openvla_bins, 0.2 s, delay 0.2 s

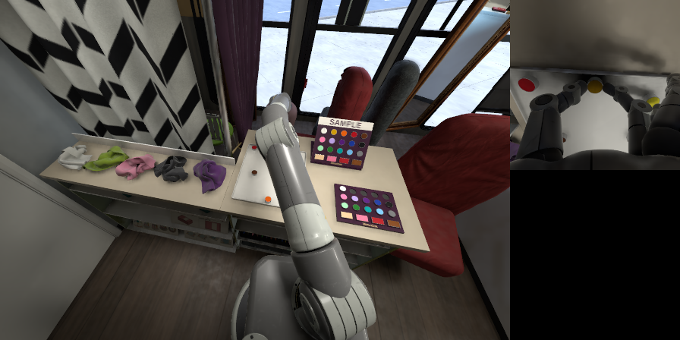R 119 -124 1044, 2 63 78, 98 14 -13, 26, tips 0 -26 176, 30 121 160, 0 24 178, -30 122 160. Base. Camera 771, 0 -62 -78

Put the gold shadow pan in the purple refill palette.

144 128 102 128 128 128 19 128 128 128 128 126 129 128 128 128 128 126 129 128 128 128
